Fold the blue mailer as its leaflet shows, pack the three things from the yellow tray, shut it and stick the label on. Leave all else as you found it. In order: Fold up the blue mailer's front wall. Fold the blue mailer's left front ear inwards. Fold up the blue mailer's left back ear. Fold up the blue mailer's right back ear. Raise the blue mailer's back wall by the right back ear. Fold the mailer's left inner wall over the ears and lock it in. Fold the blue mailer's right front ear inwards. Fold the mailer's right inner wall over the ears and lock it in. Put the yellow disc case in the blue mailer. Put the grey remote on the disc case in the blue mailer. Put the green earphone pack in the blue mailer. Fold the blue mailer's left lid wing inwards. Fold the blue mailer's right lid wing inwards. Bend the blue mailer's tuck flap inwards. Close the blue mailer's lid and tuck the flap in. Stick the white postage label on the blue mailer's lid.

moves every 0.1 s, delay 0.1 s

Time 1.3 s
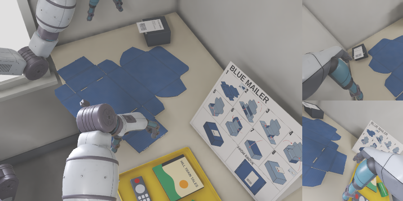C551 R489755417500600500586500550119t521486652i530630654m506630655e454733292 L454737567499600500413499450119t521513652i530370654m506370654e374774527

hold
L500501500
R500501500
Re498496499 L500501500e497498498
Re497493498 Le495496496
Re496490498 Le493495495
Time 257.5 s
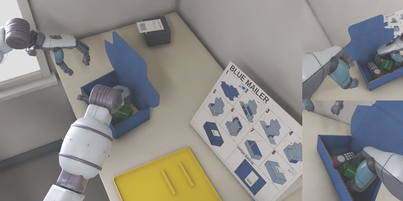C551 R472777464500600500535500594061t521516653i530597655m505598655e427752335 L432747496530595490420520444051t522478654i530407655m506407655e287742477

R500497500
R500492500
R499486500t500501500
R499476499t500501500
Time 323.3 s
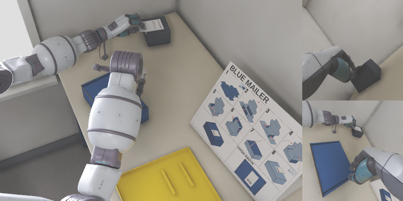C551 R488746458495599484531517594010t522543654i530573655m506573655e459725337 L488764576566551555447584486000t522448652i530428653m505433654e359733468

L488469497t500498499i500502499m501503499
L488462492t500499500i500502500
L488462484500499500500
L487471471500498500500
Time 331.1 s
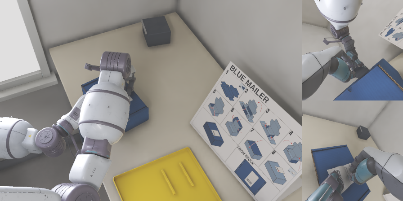C551 R477760473496599485531515594008t522543654i530570654m506573654e452730348 L459757462546544577462588473000t522450652i529431653m506433655e310764435

hold
Ri500510502
Ri500510503m500504502
hold
Ri500510503 Lt500495499m500503499
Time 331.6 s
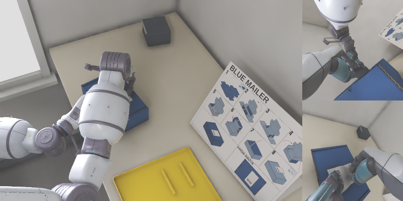C551 R477760473496599485531515594009t522543654i530572654m506573654e452730348 L459757462546544577462588473000t522450652i529432653m506433655e310764435

Lt500498500m500501500
Ri500510503 Lt500501500i500499500m500499500
Ri500511503m500503502
Lt500501499i500498500
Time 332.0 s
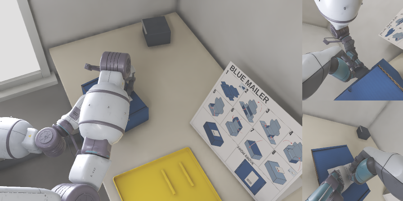C551 R477760473496599485531515594009t522543654i530572654m506573654e452730348 L459757462546543577462588473000t522451653i529431653m506432655e310764435

Lt500501500i500498500m500499500
Lt500504500i500496500m500497500
Ri501512503 Lt500507501i500495501m500493500
Lt500509501i500495502m500493500
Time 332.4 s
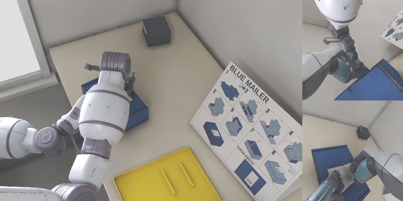C551 R477760473496599485531515594009t522543654i530572654m506573654e452730348 L459757462546544577462588473003t522453652i529428653m506430655e310764435

Lt500509501
Rm500503502
Ri500513503 Lt499504500
Li500501500
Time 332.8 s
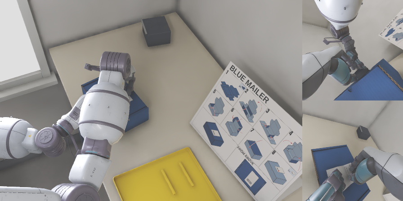C551 R477760473496599485531515594010t522543654i530572654m506574654e452730348 L459757462546544577462588473018t522463653i530424655m506424655e310764435

Lt499501500
Lt499500500
Ri501513503 Lt499499500
Lt499498500
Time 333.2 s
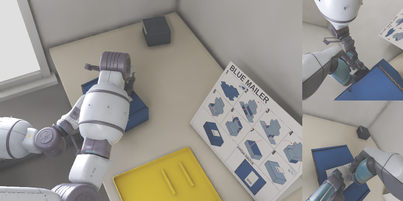C551 R477760473496599485531515594010t522543654i530572654m506574655e452730348 L459757462546544577462588473018t521463653i529425655m506424655e310764435

L501500502t499498500
L501499502t499498500
Ri500514503m500502502 L501499501t499498500
hold
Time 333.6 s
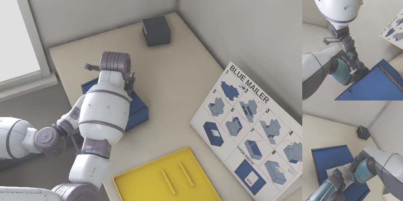C551 R477760473496599485531515594010t522543654i530573654m506574655e452730348 L459756462546543577462589473016t522461653i529425655m506424655e310764435

L499501500
L498501499
L497501498
L497500497
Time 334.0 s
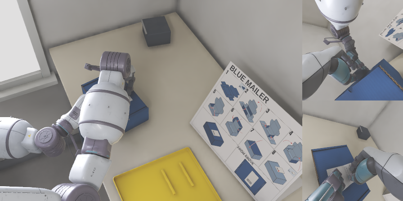C551 R477760473496599485530515594010t522543654i530573655m506573655e452730348 L459756462546544577462588473016t522461654i529425655m506424655e310764435

Rm500503501 L496500497t499498499
Ri501513503 L496500496
L495500496t498497499
R500508499 L495500495
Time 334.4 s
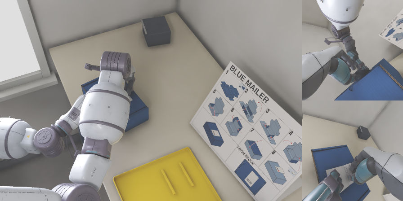C551 R477760473496599485530516594010t522543654i530573654m506573655e452730348 L458757462546543577462589473016t523461654i529425655m506424655e309764435

Lt497496499
Rm499503501 L497500496
Lt498498499
Ri500513503 Lt500501500
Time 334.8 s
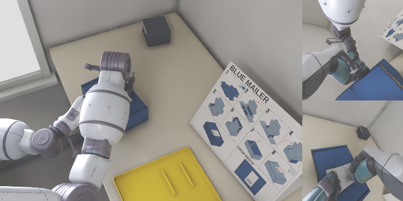C551 R477759473496599485531515594011t522543654i530574655m506574655e452730348 L456756460547543577462589473013t520458653i529425655m506424655e307765434

R501509500i500512503 Lt501502500
Rm500501500
hold
Ri500512503
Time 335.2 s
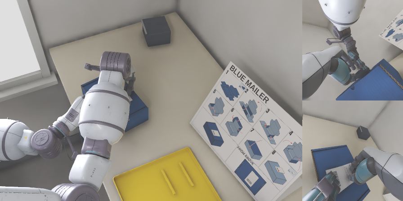C551 R477759473496599485530515594011t522543654i530574655m505575655e452730348 L456756460546543577462589473015t521460653i529425655m506424655e308765434

Ri500511503m500499500
L501502502
Rm500498499
Ri501511502
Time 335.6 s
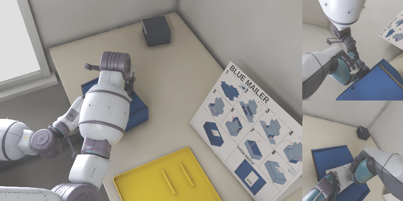C551 R477759473495599485530515594011t522543654i530573655m505574655e452730348 L456757460546543577462589473015t521460653i529425655m506424655e307765434

hold
hold
L501501500
Ri500511502 L499501500
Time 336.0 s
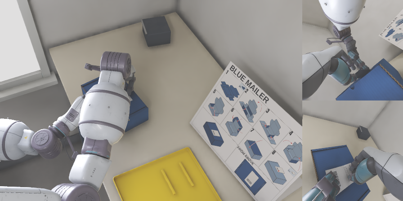C551 R477760473495599485531515594010t522543654i530573655m505573654e452730348 L456757460546543577462589473015t521460653i529425655m506424655e308765434

L497501498
L496501497
L494500496
L490498496
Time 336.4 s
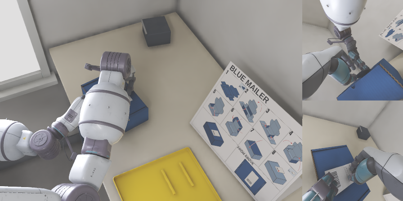C551 R477760473495599485531515594010t522543654i530574654m505573654e452730348 L455757459546544577462588473015t521460653i529425655m506424655e306765434

L483496497
R500507499 L476494499e477498504
R498504498 L466490506e468495510
R495502498i501510502 L459485512e461492514
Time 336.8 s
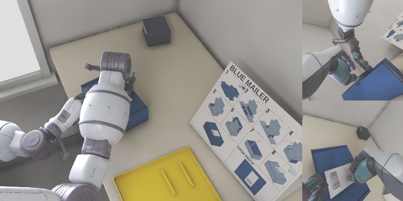C551 R477759473495599485531516594011t522543654i530575655m505573654e452730348 L445754458547544577462588473015t521460653i529425655m506424655e297764435

R492501496i501508502 L455481519e456489518
R489502495 L455477523e457486521
R490504494i500502501 L459476526e461484522
R492507495i500499500 L466479524e467484520
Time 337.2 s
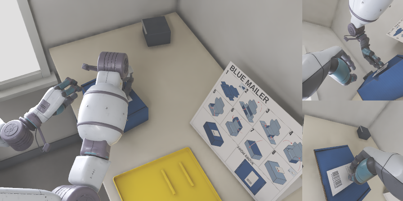C551 R474759472496599485531516594014t522543654i530582656m505573654e451731346 L429746466547544577462588473015t521460653i529425655m506424655e279759444

R495509496i500497500 L476484519e476487515
R497510497i500495499 L484490513e485492510
R498508497i500494499 L493496507e493497504
R497505496i500494499 L498499502e498500500
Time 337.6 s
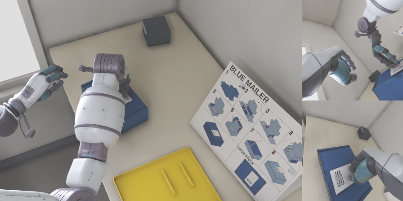C551 R473759471496599486531515594013t522543654i530579656m505573654e451732345 L420740473547544577462588473015t521460653i529425655m506424655e271755449

R494503494i500495499 Le501500499
R492502492
R491502492i500497499 L500501500
R491504493
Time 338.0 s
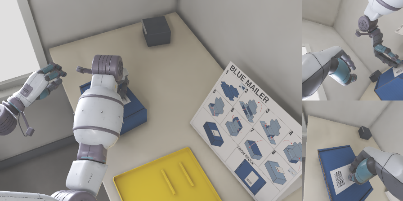C551 R470760469496599485531516594010t521543654i530573655m505573654e450733343 L420739473546544577462588473015t521460653i529425655m506424655e272755449

R494505496i500500499
R497506498i500501500
R499505499i500502501
R498503498i500503501
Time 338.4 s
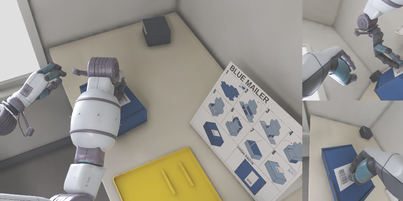C551 R468760467496599485531516594009t522543654i530571654m505573654e450734342 L420739473546544577462588473015t521460653i529425655m506424655e272754449

R495501496m501501501
R492500495i500503501
R491501494i500503501
R491502494
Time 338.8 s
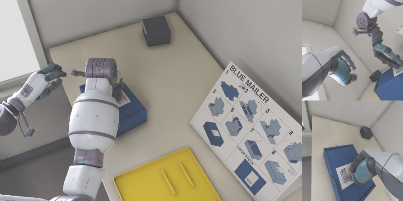C551 R465760465496599484531516594011t522543654i530574655m506574655e449735340 L420739473546544577462588473015t521460653i529425655m506424655e272755449

R493505495
R495507497
R497506498
R497505497i501500501
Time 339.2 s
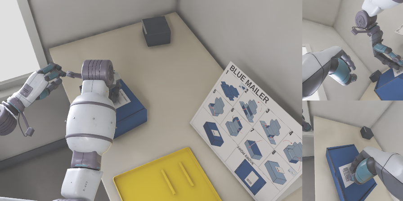C551 R464760465496599485531516594011t522543654i529574655m506574655e449735339 L420739473546544577462588473015t521460653i529425655m506424655e272754449

R496503496
R494501495
R492501494i500501500
R490502493
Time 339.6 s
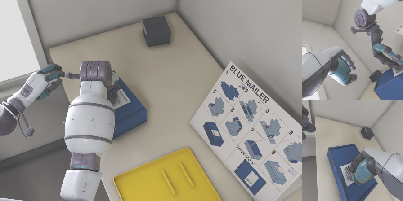C551 R461760463496599484531516594010t522543654i530573655m506574655e448736338 L420739473546544577462588473015t521460653i529425655m506424655e271755449

R492504494
R494506496
R497507498
hold
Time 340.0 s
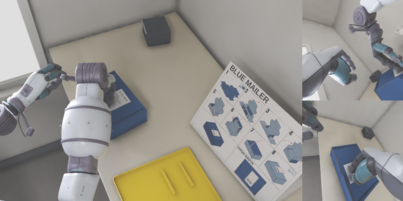C551 R459760461496599485531516594010t522543654i530573655m506574655e447737336 L420739473546544577462588473015t521460653i529425655m506424655e272754449

R499507499
Rm499500499
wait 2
Ri500503501
Rm500500501
L500499500
L500498500
